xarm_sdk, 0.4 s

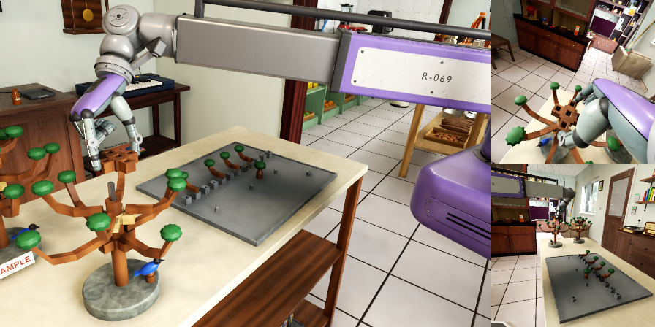R 434 602 279, -35 -12 -93, -31 95 -1, 34, tips 15 9 122, 15 83 123, 7 33 70, -8 28 64, -17 31 57. Base. Camera -132 765 531, 72 -55 -42, -59 -81 5
arm.set_servo_cartesian([434.0, 602.3, 278.6, -179.2, -21.6, -162.3])
arm.set_gripper_position(311)
arm.move_thumb(14.6, 8.6, 122.3)
arm.move_index(14.5, 82.8, 122.8)
arm.move_middle(6.7, 32.5, 69.7)
arm.move_ring(-7.6, 28.3, 64.1)
arm.move_little(-16.7, 31.1, 56.6)
base.move(0.0, 0.0, 0.0)

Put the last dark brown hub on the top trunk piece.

arm.set_servo_cartesian([429.6, 619.2, 262.6, -179.1, -21.3, -161.4])
arm.set_gripper_position(172)
arm.move_thumb(15.2, 26.7, 120.2)
arm.move_index(16.1, 64.2, 122.0)
arm.move_middle(6.7, 32.6, 69.7)
arm.move_ring(-7.8, 28.4, 62.2)
arm.move_little(-16.1, 31.1, 57.5)
base.move(0.1, -0.2, 0.0)
